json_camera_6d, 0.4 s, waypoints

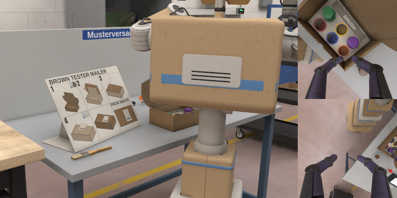R 567 -204 1526, -2 97 25, -95 -9 28, 52, tips 0 -35 146, 0 34 146. L 236 -9 1758, -19 95 24, -6 -25 97, 20, tips 0 19 145, 0 -18 145. Base. Camera 548, 2 -97 -25
{"right": {"position": [0.567, -0.204, 1.526], "rotation": [-0.296, 0.232, -0.926, -0.955, -0.091, 0.282], "gripper": 0.052, "thumb": [0.000, -0.035, 0.146], "index": [0.000, 0.034, 0.146]}, "left": {"position": [0.236, -0.009, 1.758], "rotation": [-0.981, -0.169, -0.100, -0.055, -0.252, 0.966], "gripper": 0.020, "thumb": [0.000, 0.019, 0.145], "index": [0.000, -0.018, 0.145]}, "base": [0.000, 0.000, 0.000]}

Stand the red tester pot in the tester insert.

{"right": {"position": [0.568, -0.204, 1.526], "rotation": [-0.296, 0.233, -0.926, -0.955, -0.090, 0.283], "gripper": 0.052, "thumb": [0.000, -0.035, 0.146], "index": [0.000, 0.034, 0.146]}, "left": {"position": [0.236, -0.009, 1.758], "rotation": [-0.980, -0.169, -0.100, -0.055, -0.252, 0.966], "gripper": 0.025, "thumb": [0.000, 0.021, 0.146], "index": [0.000, -0.021, 0.146]}, "base": [0.006, -0.021, 0.091]}
